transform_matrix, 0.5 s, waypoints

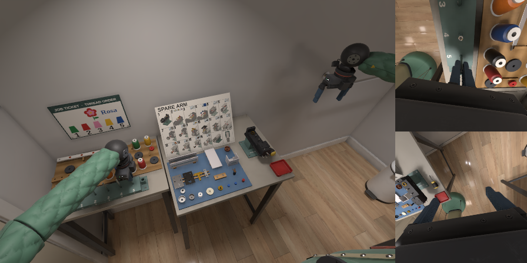R 755 -341 1189, 0 0 -100, 0 -100 0, 110. L 609 618 934, 0 1 -100, 100 -7 0, 6. Base. Camera 125 361 1722, 68 -9 -73, -13 -99 0
right matrix: 1.000 0.000 -0.002 0.755 0.000 -1.000 -0.002 -0.341 -0.002 0.002 -1.000 1.189; gripper: 0.110
left matrix: 0.070 0.998 0.004 0.609 0.997 -0.070 0.006 0.618 0.006 0.003 -1.000 0.934; gripper: 0.006
base: 0.000 0.000 0.000

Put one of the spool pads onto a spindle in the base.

right matrix: 1.000 0.000 -0.002 0.754 0.000 -1.000 -0.001 -0.341 -0.002 0.001 -1.000 1.189
left matrix: 0.070 0.998 0.002 0.609 0.998 -0.070 0.003 0.618 0.003 0.001 -1.000 0.935; gripper: 0.020
